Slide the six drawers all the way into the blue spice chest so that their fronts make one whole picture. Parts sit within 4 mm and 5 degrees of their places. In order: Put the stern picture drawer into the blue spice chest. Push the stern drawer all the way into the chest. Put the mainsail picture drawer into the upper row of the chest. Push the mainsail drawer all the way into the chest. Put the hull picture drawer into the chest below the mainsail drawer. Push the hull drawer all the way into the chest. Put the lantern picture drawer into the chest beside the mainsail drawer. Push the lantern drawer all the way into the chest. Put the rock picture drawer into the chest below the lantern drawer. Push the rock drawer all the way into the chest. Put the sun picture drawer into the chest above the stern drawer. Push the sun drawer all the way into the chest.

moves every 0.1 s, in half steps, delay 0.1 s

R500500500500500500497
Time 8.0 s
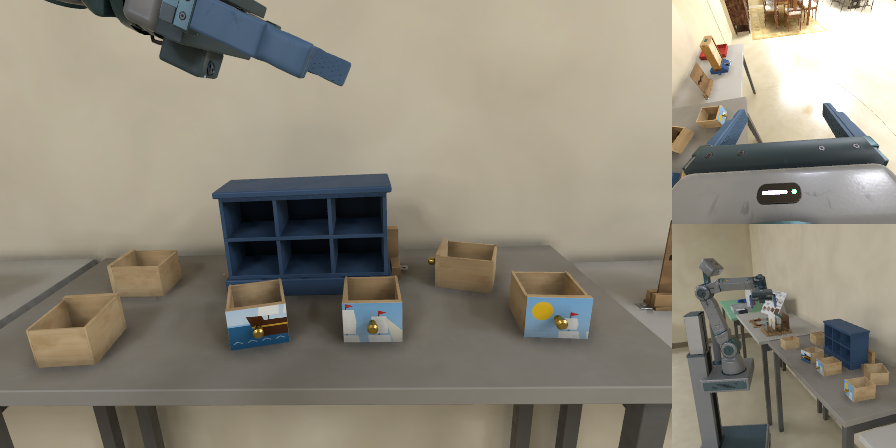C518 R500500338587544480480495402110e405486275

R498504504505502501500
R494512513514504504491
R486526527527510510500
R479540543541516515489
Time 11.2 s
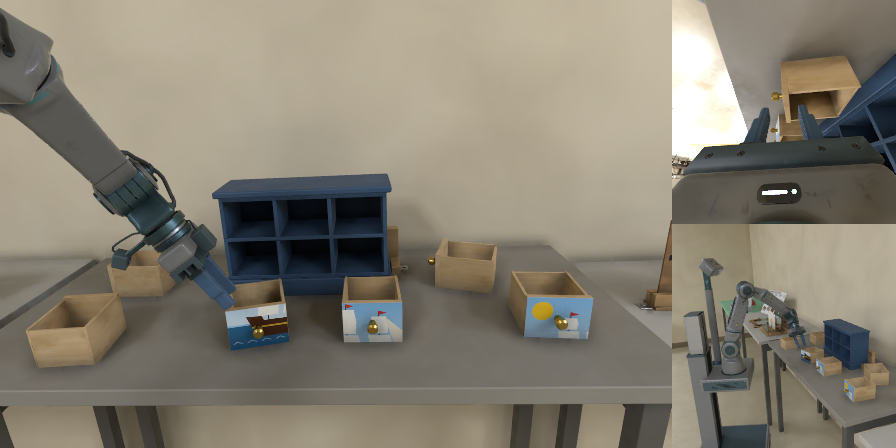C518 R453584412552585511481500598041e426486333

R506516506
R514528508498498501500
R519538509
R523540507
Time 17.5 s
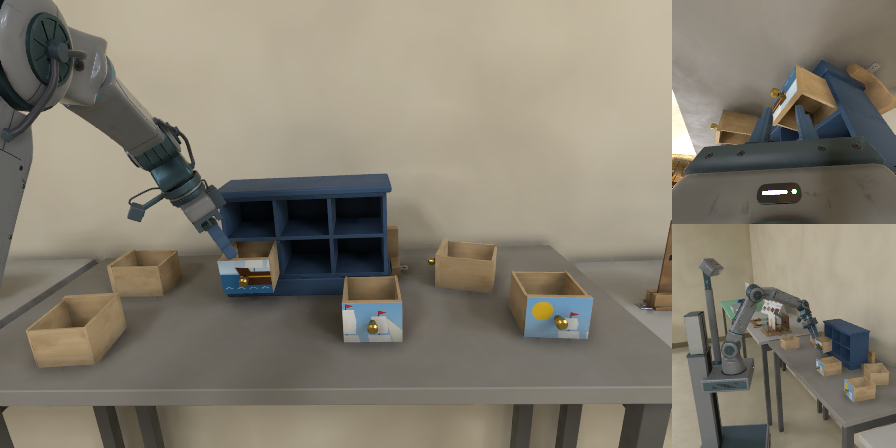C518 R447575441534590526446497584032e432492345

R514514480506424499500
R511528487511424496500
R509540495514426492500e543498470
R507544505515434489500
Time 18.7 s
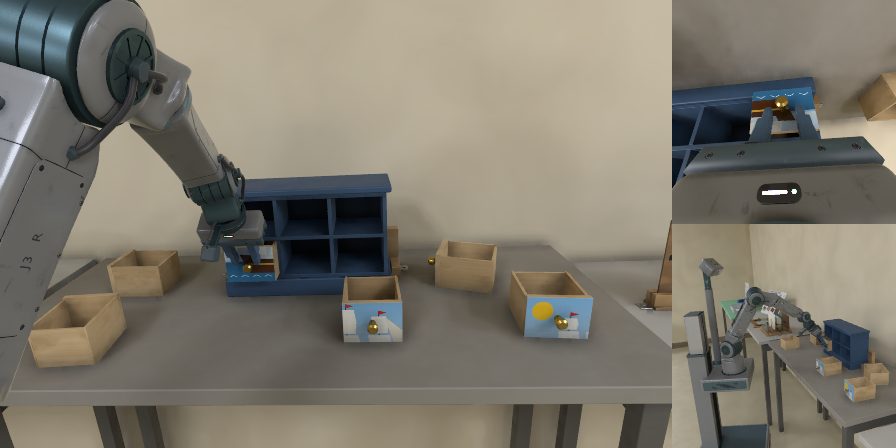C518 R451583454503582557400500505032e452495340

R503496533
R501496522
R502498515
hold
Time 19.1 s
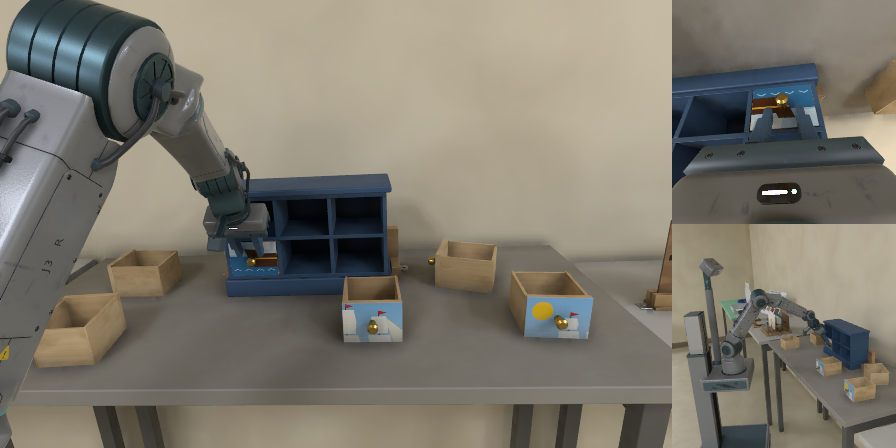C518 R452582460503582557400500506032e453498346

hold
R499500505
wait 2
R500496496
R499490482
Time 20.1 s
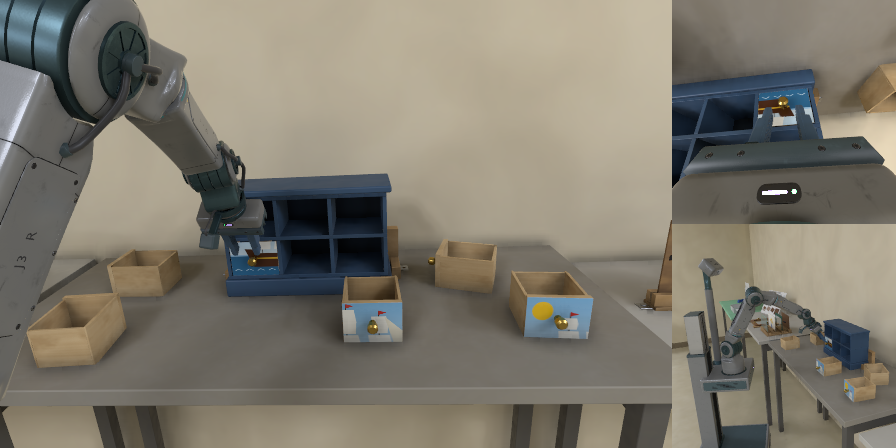C518 R452578451503582557400499508032e452494339

R553496439496548516500
R568506446492562518500
R575512449488570512500e471492498
R579512449483574503503
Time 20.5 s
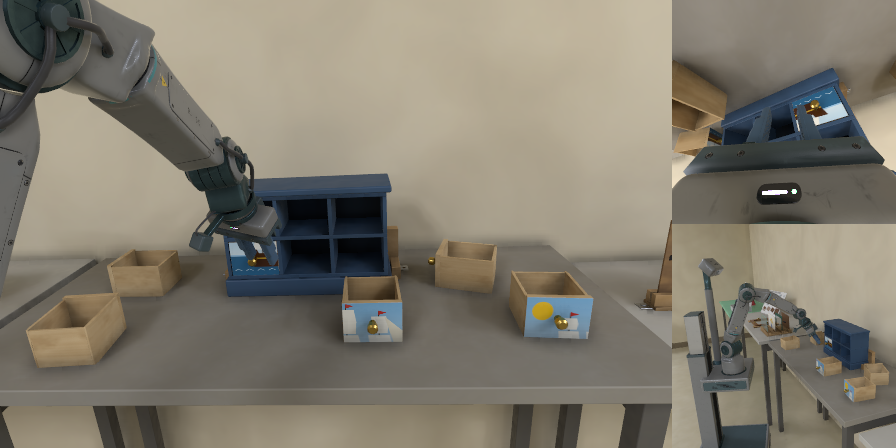C518 R464578438514585551411488545036e445488330

R579510449482576497500
R579510449483576491500
R581510448488578488500
R581508448492578486500
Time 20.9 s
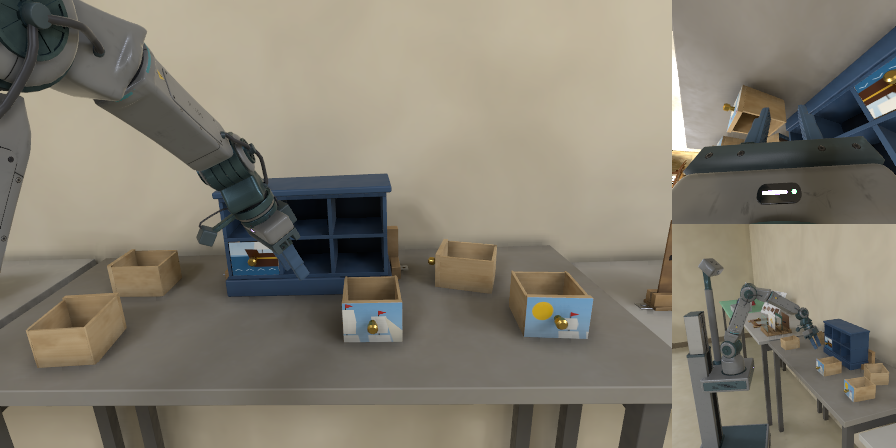C518 R481580427538589525449498586039e440489334

R574508452498572485500
R565506457503562485500
R548506467502546487500
R530502480501530490500
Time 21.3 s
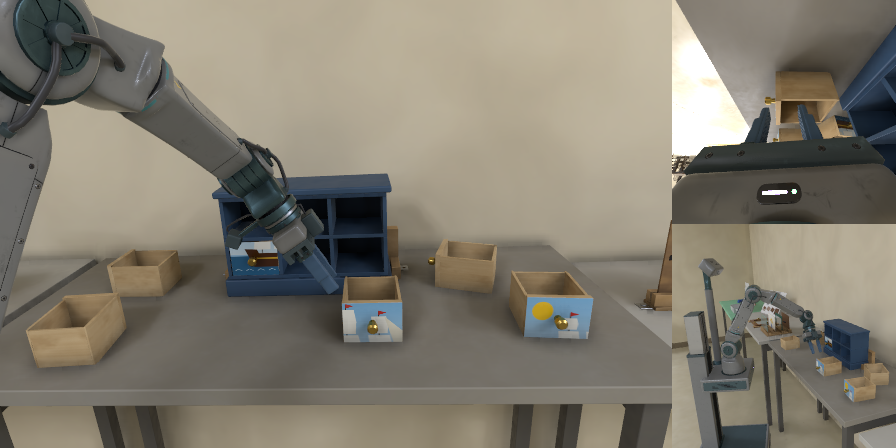C518 R496582417553584501497500600039e440491341

R514502492501514495500
hold
R502500499500500500500
hold
hold
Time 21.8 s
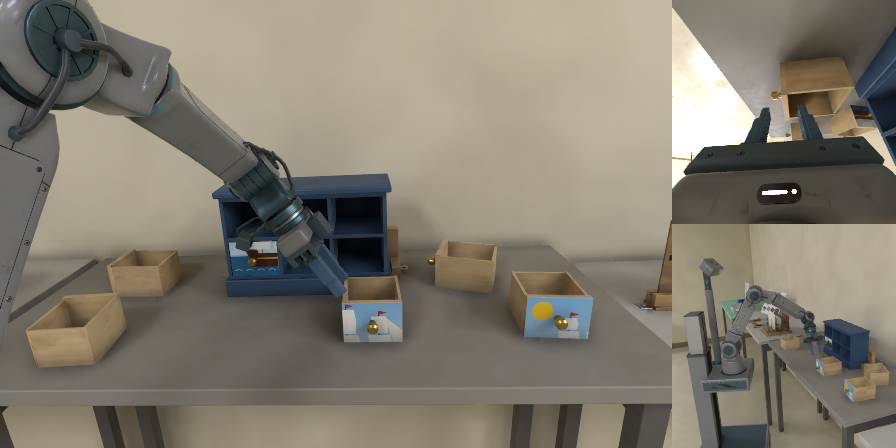C518 R499582415556583497506500600039e440493343

R506506499
R513516499e516506504
R525532499498498501500
R532544500
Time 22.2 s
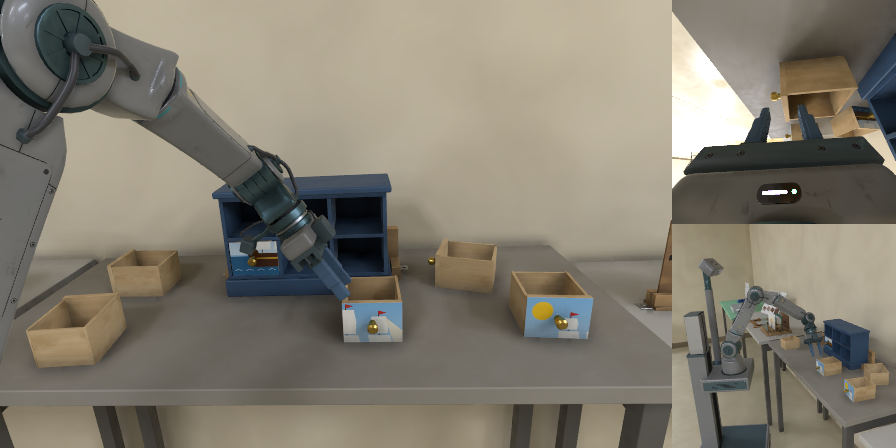C518 R501584415556583497506500600039e442493344

R532546500
R527542498
R520530498
R513518499500500500461
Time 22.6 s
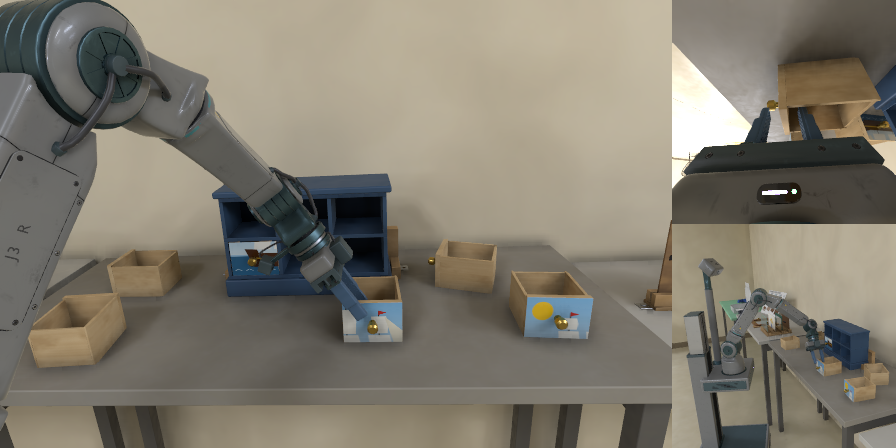C518 R507593415556583496505501600039e446497348

hold
hold
R499500498
hold
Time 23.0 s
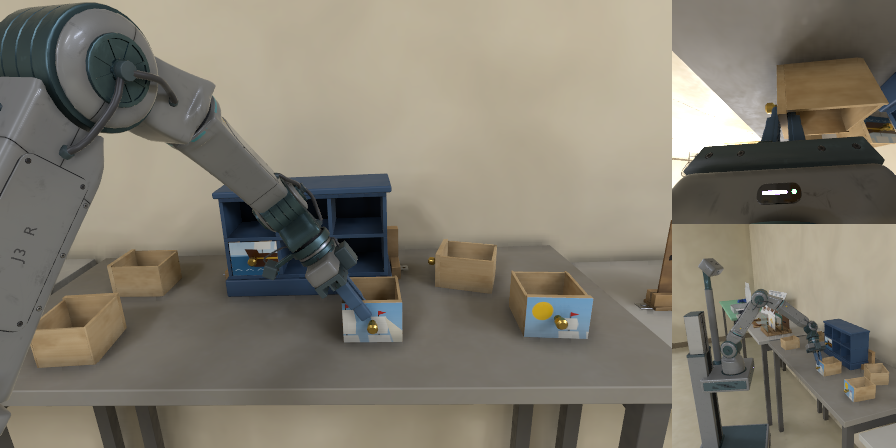C518 R509595415556583497505500600010e448498349

R498494501
R496482500
R482464506
R466448513
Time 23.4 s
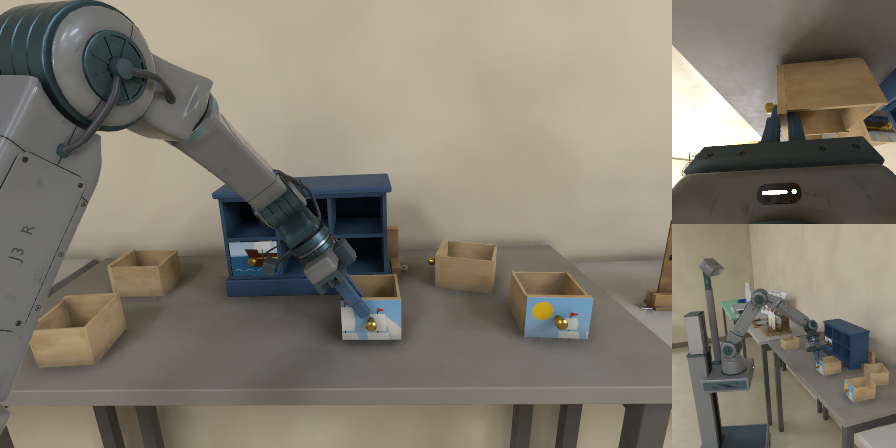C518 R508593415555583496505501600009e447497348

R445434521
R427424526
R415420529
R413422530
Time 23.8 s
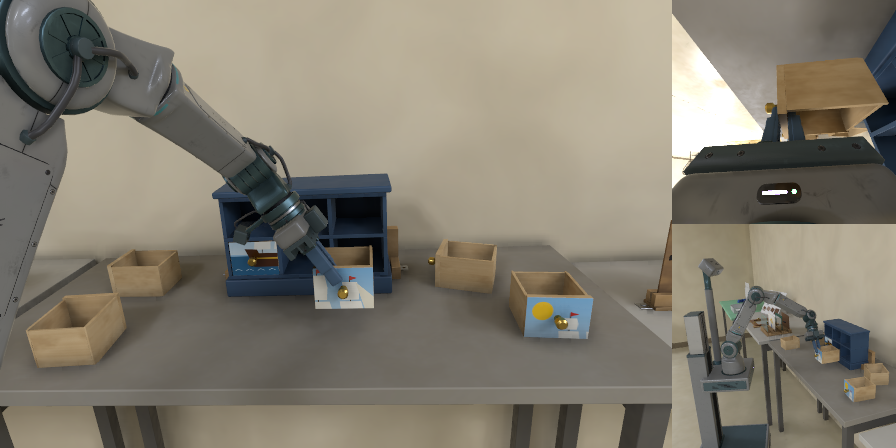C518 R495578419556583497505501600009e441494345

R419430529
R428438524
R450456518
R471474510
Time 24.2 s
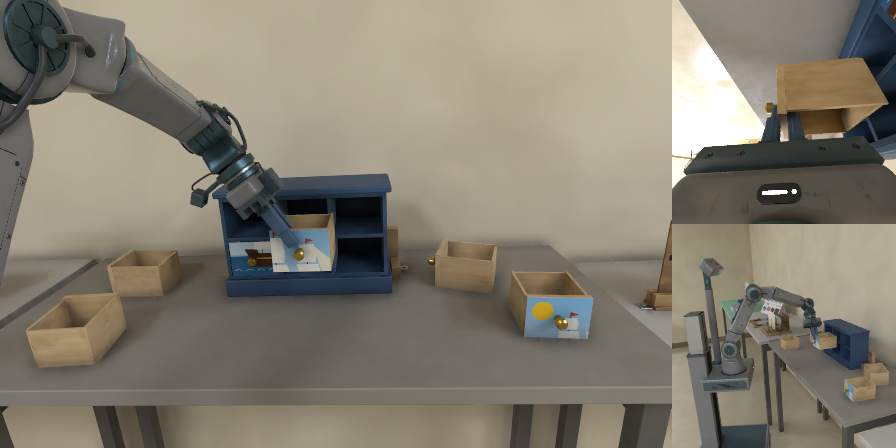C518 R478564425556583496505501600009e434491343

R487488505
R492492502502500499500
hold
hold
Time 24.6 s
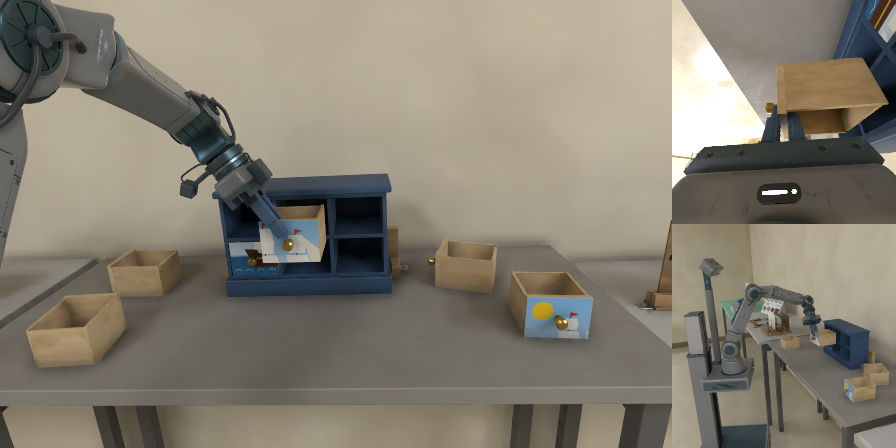C518 R475561426556583497505500600009e432491343

hold
R501500506
R504498514
R502498524
R504498530502498499500
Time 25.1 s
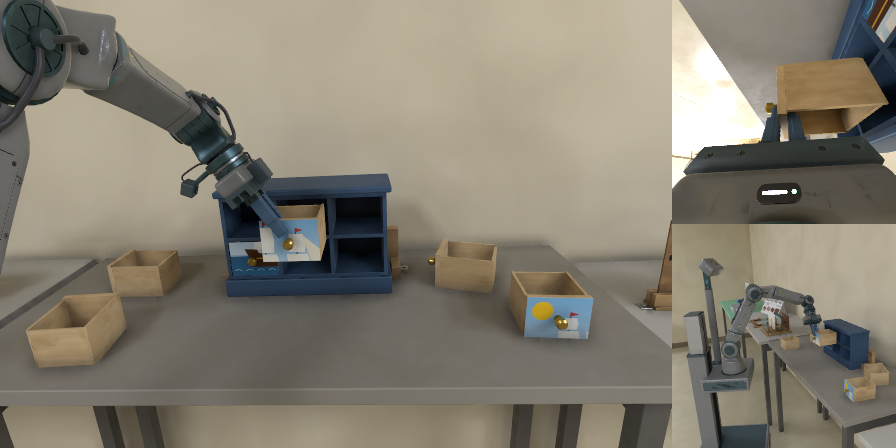C518 R476561427556583497505500600009e433491344

R503498533
R502498531
R502500524e512514521
R502500515
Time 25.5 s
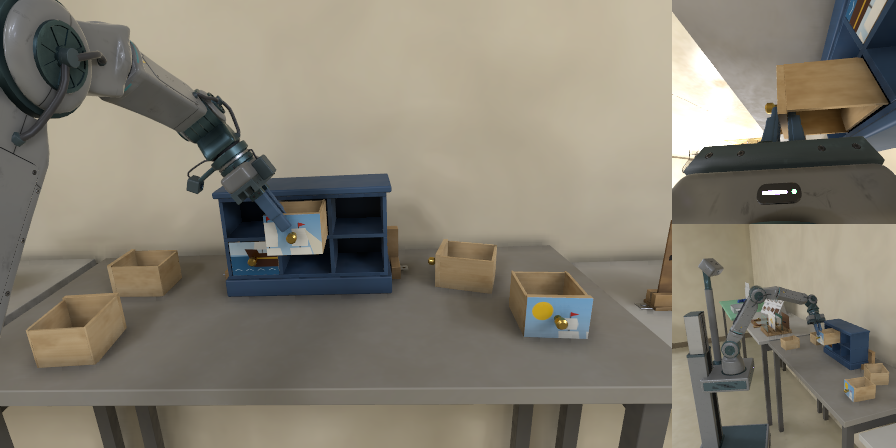C518 R476561434556583498505500600009e434494350

hold
R498498501
R498498501
hold
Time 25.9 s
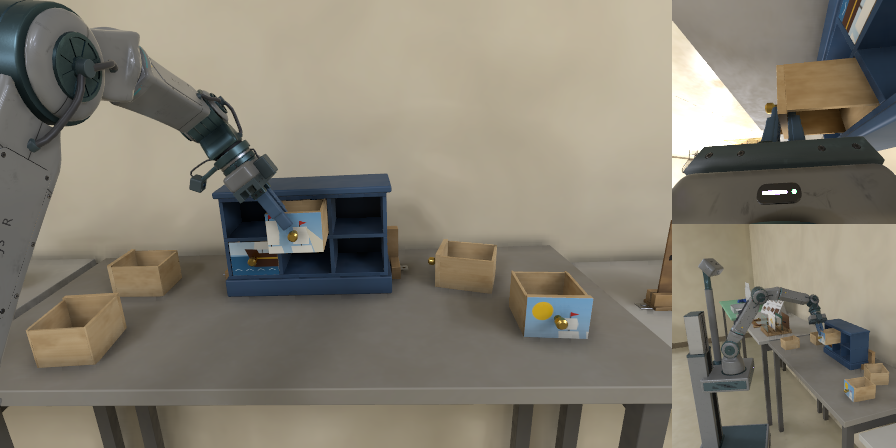C518 R476561436556583498505500600009e435496351

hold
R500500507
R500500516
R502502531503500501500
R502502543504498500500
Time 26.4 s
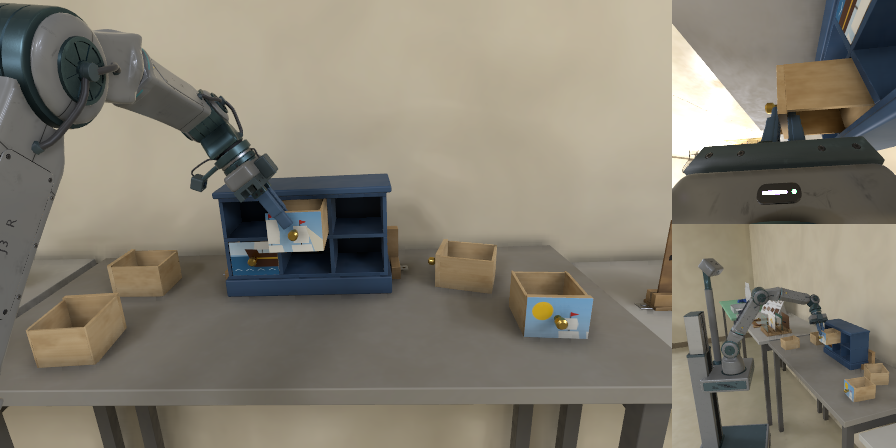C518 R476561438556583498505500600009e435497353

R502502547504498500500
R501502546504500500500
R500502535504500500500
R500500523
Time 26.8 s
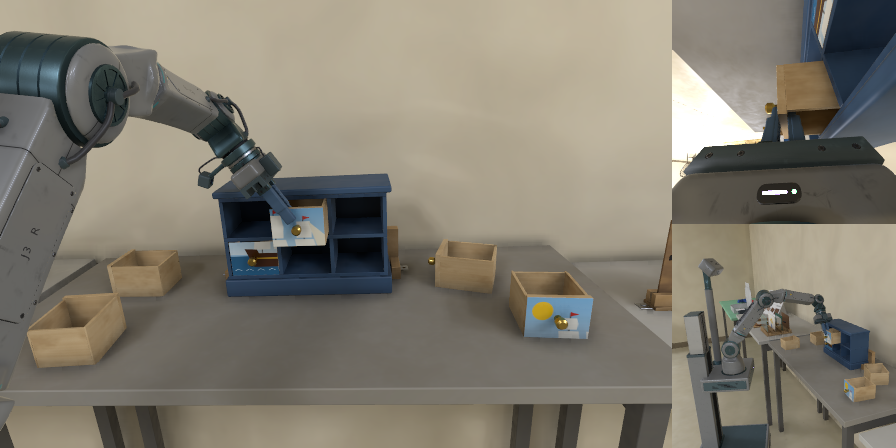C518 R477562447556583500505497600009e436502360

R500498512
hold
hold
hold
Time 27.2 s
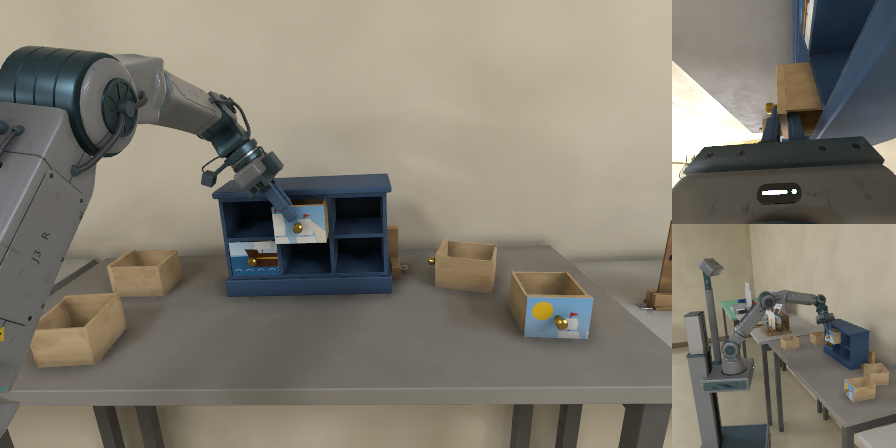C518 R477562450556583501505496600009e436504363

R499498498500500500523
hold
hold
hold
R498496501
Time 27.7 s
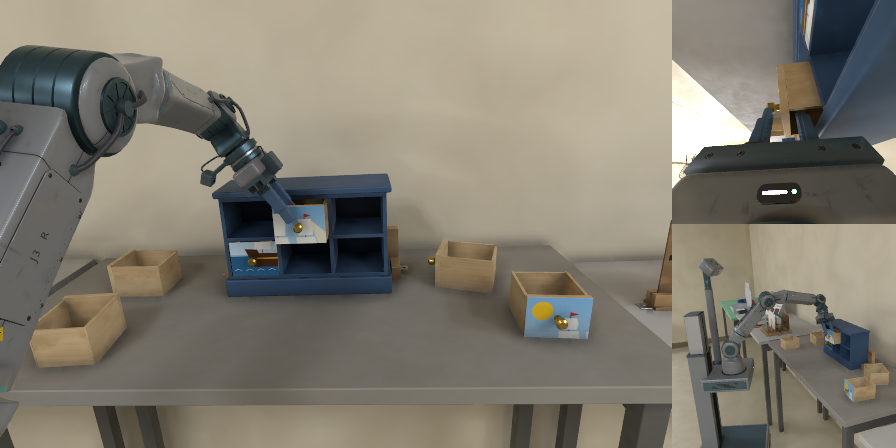C518 R477562450556583501505496600032e436504363

R491486501
R483474498501496502500
R479464496498490504500
R482466489495476507500
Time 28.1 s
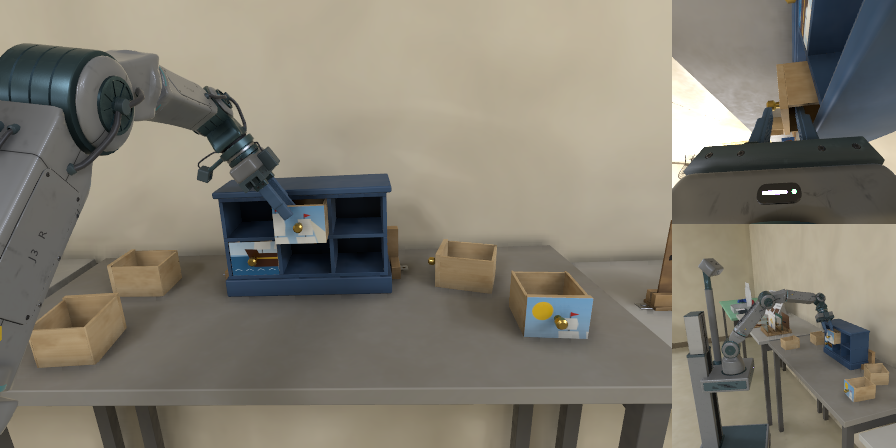C518 R475559450555583502504496600032e435503362

R491474484494458513500
R503484477493444516500
R513494474493432516500
R514502473495424512500
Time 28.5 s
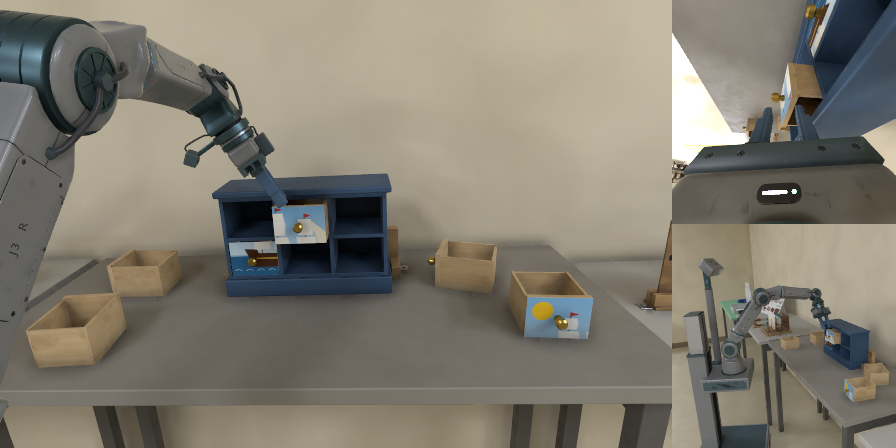C518 R473553448549587510481499598032e437497352

R515502470499422510500
R515506475503422505500e529476427
R514516480508422502500e533484437
R512526488512422497500e534490448
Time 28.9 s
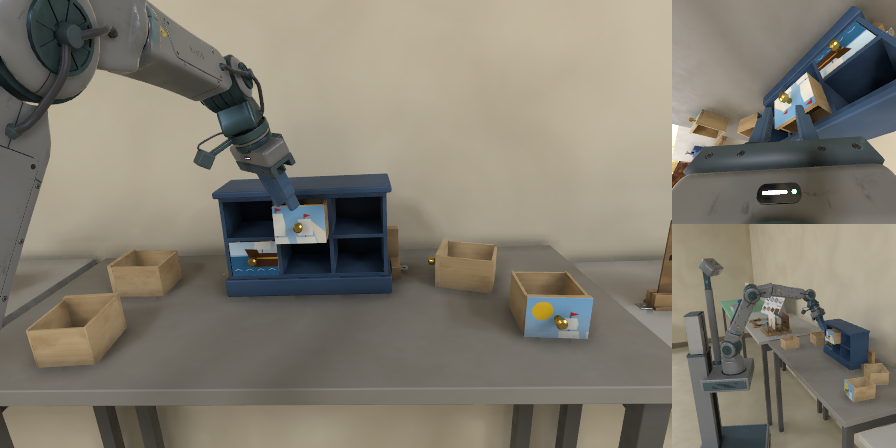C518 R476554442528590533427497569032e443490336

R508536498515424494500e541500460
R505538509516434491500e549510476
R506532522515450489500e552518490
R504518535511466491500e547522509
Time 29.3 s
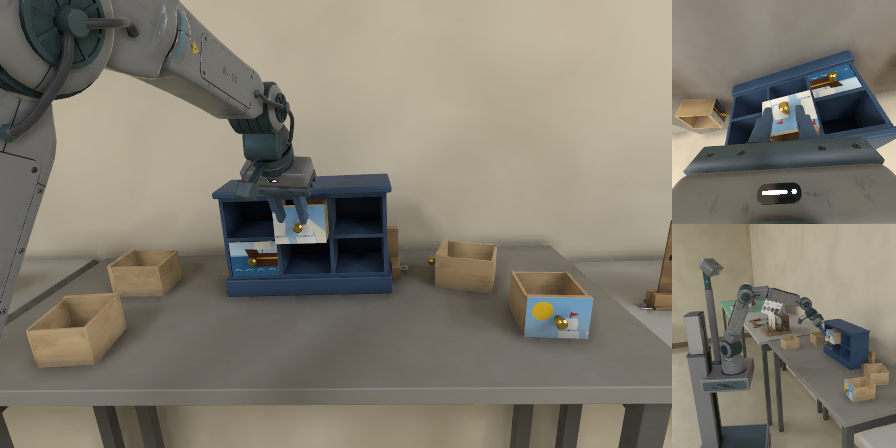C518 R478560440510586550404496526032e451490327

R503504549505482497500
R502494555
R502492555
R501492546
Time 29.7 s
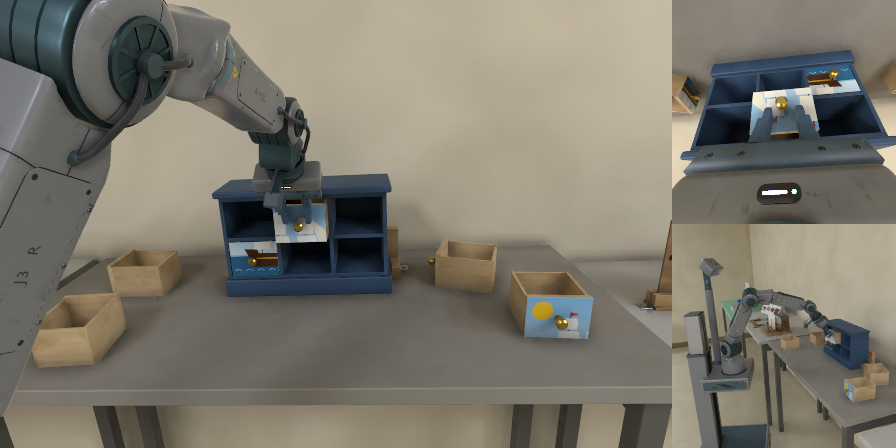C518 R479562450503582557400500505032e459495332

R502494536
R502496524
R502496515502500499500
R500500507
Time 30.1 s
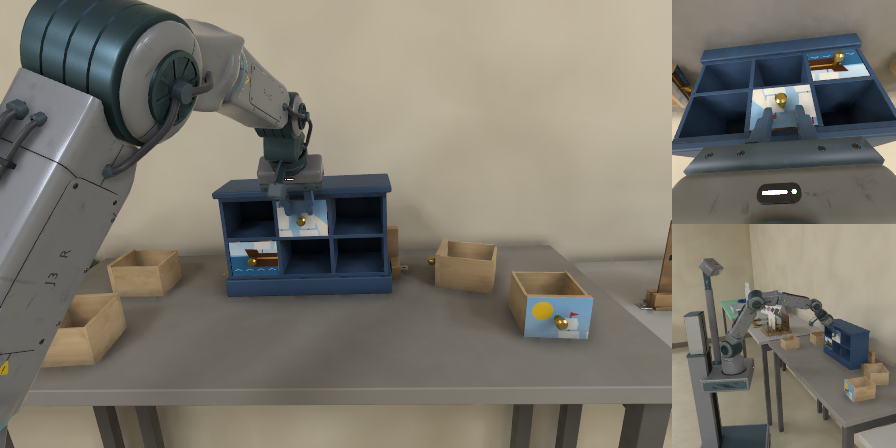C518 R479561458503582557400500505032e461499339

hold
R500500504
hold
hold
R500496496
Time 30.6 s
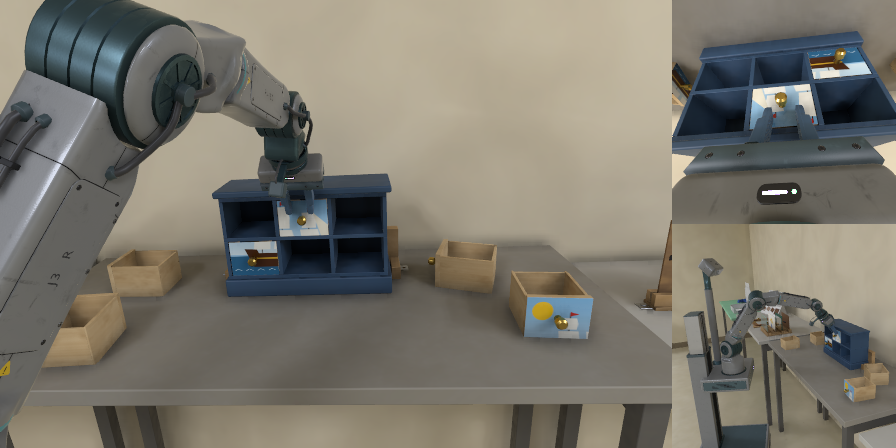C518 R479561459503582557400500505032e461499340

R499492482
R498484462
R501478446
R515482443499504498500
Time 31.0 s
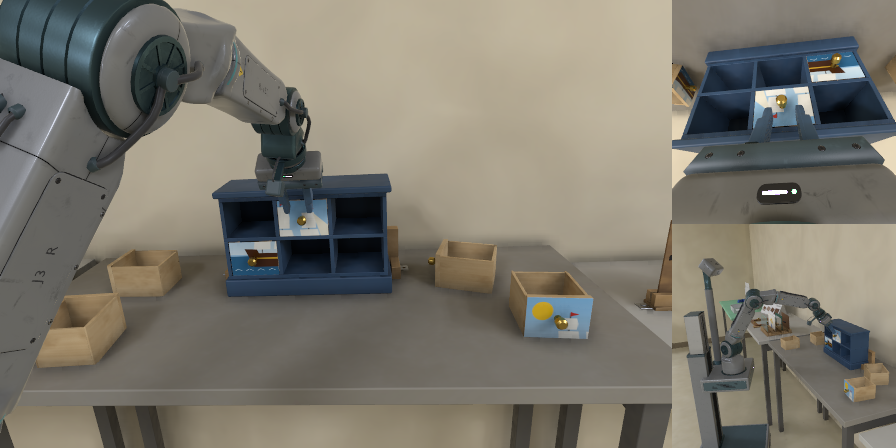C518 R479558453503582557400500505032e460496336

R537494448497508495503
R564514463497514490500
R586532477497518488503
R601544487498520485500
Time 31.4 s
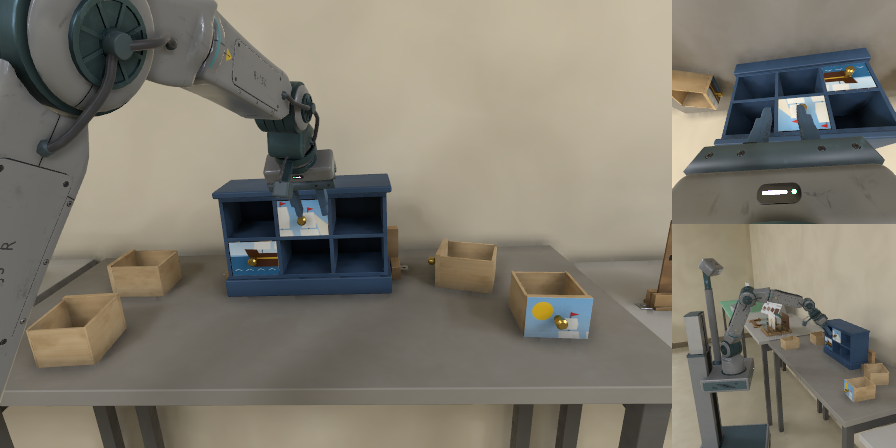C518 R489559444512582556401506513039e456492328

R608546490500522484500
R606546491500522488500
R604548492501520495500
R605550494505516504500e561540513
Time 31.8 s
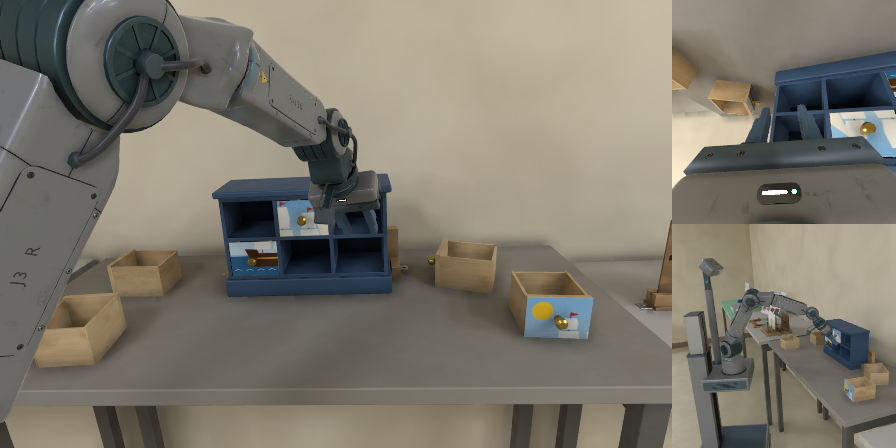C518 R512569441527581552405514528038e460496333

R603548493506512510500
R595544493506512515500
R579538496506510515500
R558528496504506511500
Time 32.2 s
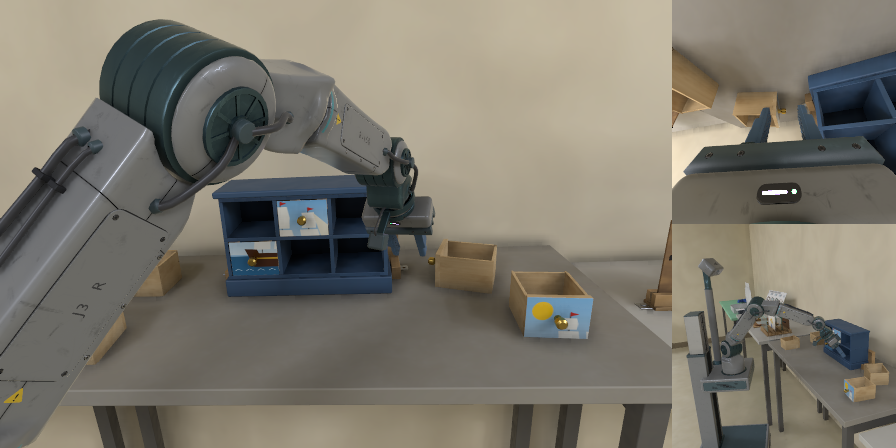C518 R533579440526581553407505537038e474506335

R537518497504504507500
R516508500
hold
R500498500
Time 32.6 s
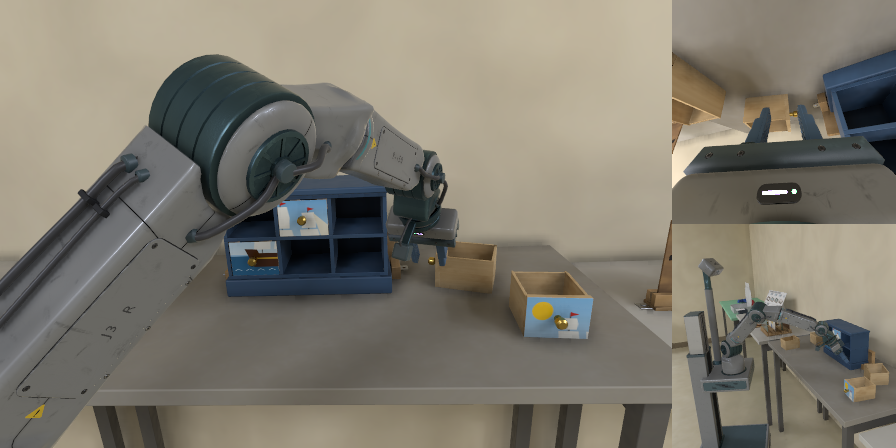C518 R540582440523581554408500540038e482512335

hold
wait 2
B504500500
B517500500
B533500500
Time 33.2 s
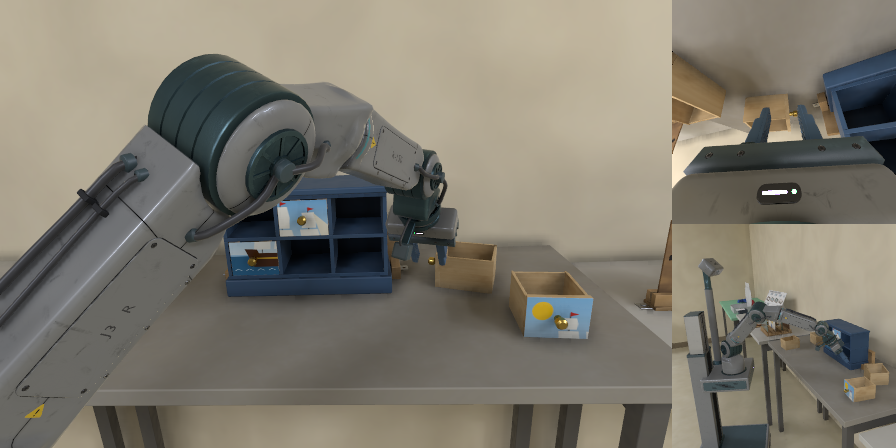C518 R540582440523581554408500540038e482512336

B544500500
B548500500
B543500500
B530500500
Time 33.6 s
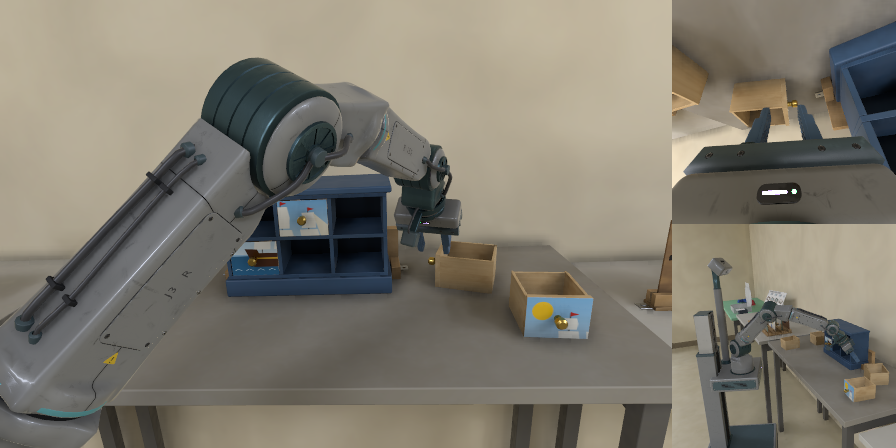C518 R545582453523581554408500540038e488512351

B513500500
hold
hold
hold
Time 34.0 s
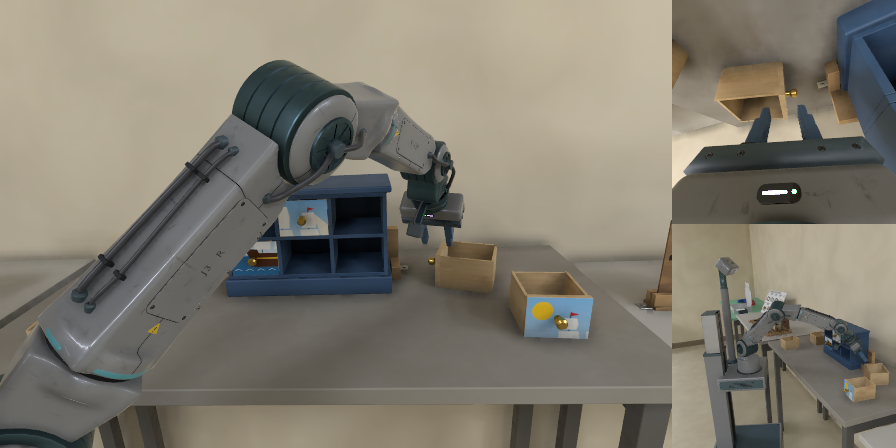C518 R549582463523581554408500540038e491512359

hold
hold
hold
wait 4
R503508505
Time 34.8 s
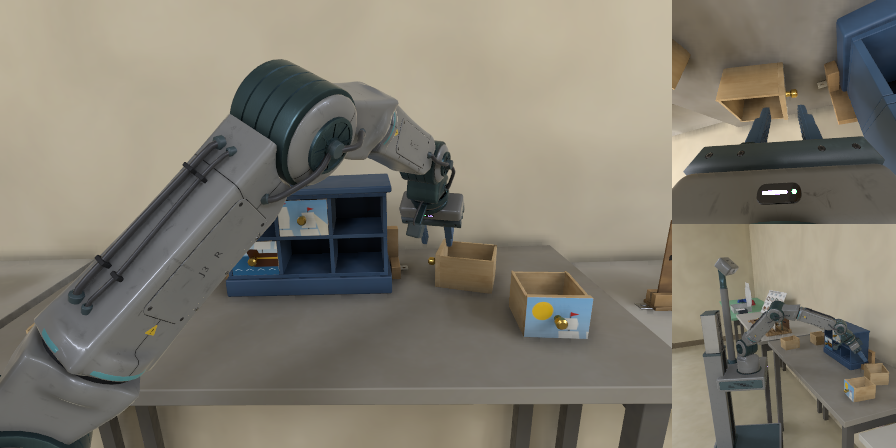C518 R549582463523581554408500540038e490512359

R507516512500498500500
R513532522
R514542529
R514546531
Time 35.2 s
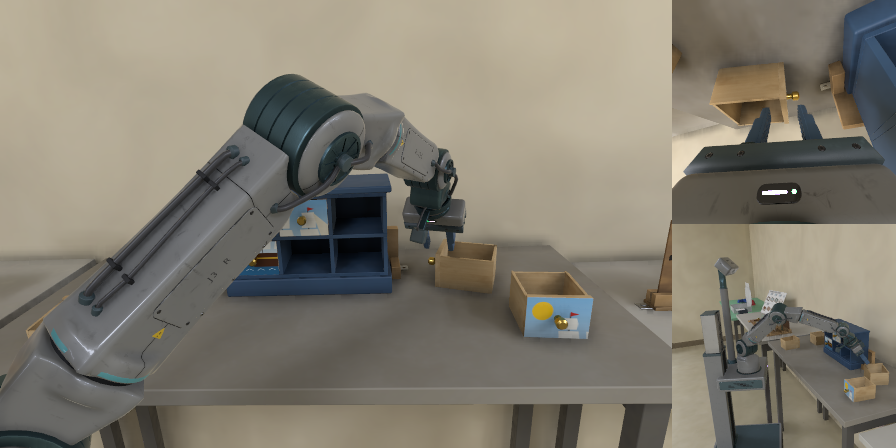C518 R551587466523581554408500539038e492515361

R512540528
R508528518
R504516511500500500462
hold
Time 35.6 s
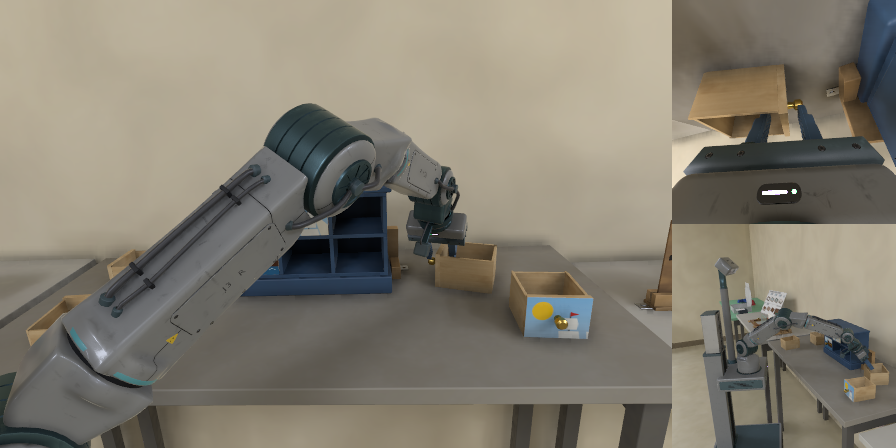C518 R553594471523581554408500539038e495522367

hold
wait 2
R501494497
R499486494500498500500
R493474481500490500500
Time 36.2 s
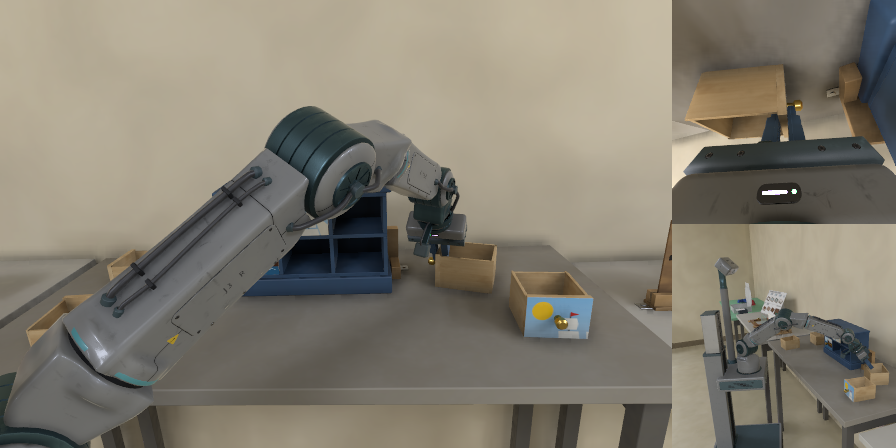C518 R553595472523581554408500539009e495523367

R487470459500480500500
R480470430500470500500
R472472408500460500500
R466476395500452500500
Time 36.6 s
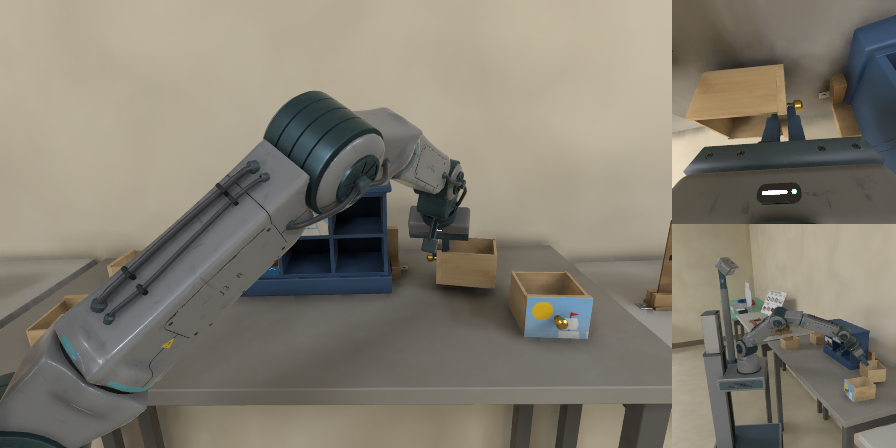C518 R551589463515581556403500526009e497519357

R467478387501448502500
R466480386501448502500e523504385
R463480389500446500500e518512397
R447484406498444501500e513514419
